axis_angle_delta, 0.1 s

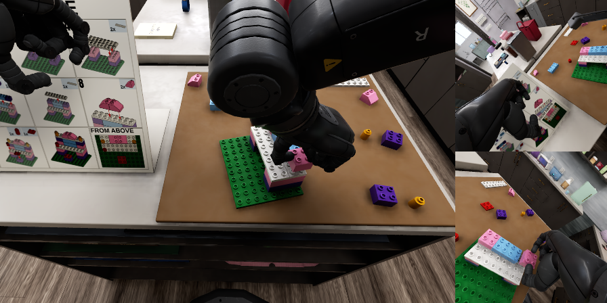R 378 -105 94, 1 0 -100, 25 -97 0, 16, tips 17 26 107, 18 67 108, 6 45 63, -10 42 56, -22 42 51. L 410 223 221, 0 0 -100, -94 34 0, 21, tips 16 -22 107, 17 -72 108, 7 -44 74, -10 -41 66, -21 -39 59. Base. Head 2 42. Camera 169 5 387, 60 2 -80, 3 -100 0

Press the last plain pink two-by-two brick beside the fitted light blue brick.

right position: 0.0 0.0 -1.0; rotation: 0.88 0.37 0.29 0.3; gripper: 0.0; thumb: 0.1 1.1 -0.4; index: 0.2 -1.1 -0.5; middle: 0.0 -0.1 0.1; ring: 0.0 0.0 0.0; little: 0.1 0.0 0.0
left position: 0.0 0.0 0.0; rotation: -0.02 -0.99 -0.13 0.1; gripper: 2.1; thumb: 0.1 0.0 0.0; index: 0.0 0.0 0.0; middle: 0.0 0.0 0.0; ring: 0.0 0.0 0.0; little: 0.0 0.0 0.0
base: 0.0 0.0 0.0
head: 0.1 0.0
